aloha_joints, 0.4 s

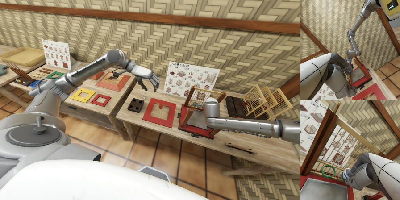R joints 62 52 -100 106 9 -75 121, 677 -233 124, 25 -9 -96, 91 -33 26, 0, tips 17 43 134, 17 60 136, 7 48 69, -11 45 62. L joints 38 61 -27 121 110 -62 -36, 533 154 328, 1 -35 -94, -2 94 -35, 44, tips 14 -20 134, 25 -81 136, 6 -81 135, -11 -82 131. Torso joints 821. Base. Camera 130 24 735, 61 20 -77, 31 -95 0
[0.670, 1.064, -0.473, 2.108, 1.921, -1.074, -0.634, 0.43, 0.014, -0.020, 0.134, 0.025, -0.081, 0.136, 0.006, -0.081, 0.135, -0.011, -0.082, 0.131, 1.088, 0.902, -1.741, 1.844, 0.164, -1.301, 2.107, 0.00, 0.017, 0.043, 0.134, 0.017, 0.060, 0.136, 0.007, 0.048, 0.069, -0.011, 0.045, 0.062, 0.821, 0.000, 0.000, 0.000]

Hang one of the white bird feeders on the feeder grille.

[0.670, 1.064, -0.473, 2.108, 1.921, -1.074, -0.634, 0.43, 0.014, -0.021, 0.134, 0.025, -0.080, 0.135, 0.006, -0.081, 0.136, -0.011, -0.082, 0.131, 1.075, 0.892, -1.741, 1.824, 0.152, -1.291, 2.111, 0.00, 0.018, 0.049, 0.133, 0.018, 0.053, 0.134, 0.007, 0.048, 0.069, -0.011, 0.046, 0.062, 0.821, 0.000, 0.000, 0.000]
